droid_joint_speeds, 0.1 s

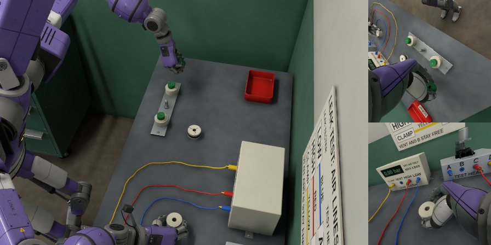R joints 110 57 -132 106 143 28 8, 527 -170 821, 25 72 -65, 95 -32 0, 44, tips 15 17 124, 23 75 125, 7 76 125, -10 40 63. L joints -11 110 14 99 -75 38 79, 503 458 927, 56 45 -70, 8 80 59, 21, tips 15 -28 124, 23 -64 126, 6 -64 125, -10 -43 56. Torso joints 423. Base. Camera 590 -684 1937, -4 64 -77, 100 7 0

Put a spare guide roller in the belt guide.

[0.32, 0.02, -0.15, 0.23, 0.33, 0.00, -0.25, 0.70, 0.003, 0.013, -0.001, 0.000, 0.000, 0.000, 0.000, 0.000, 0.000, 0.000, 0.000, 0.000, -0.01, 0.00, 0.00, 0.00, 0.01, 0.00, 0.00, 0.94, 0.000, 0.000, 0.000, 0.000, 0.000, 0.000, 0.000, 0.000, 0.000, 0.000, 0.000, 0.000, 0.000, 0.000, 0.000, 0.00]
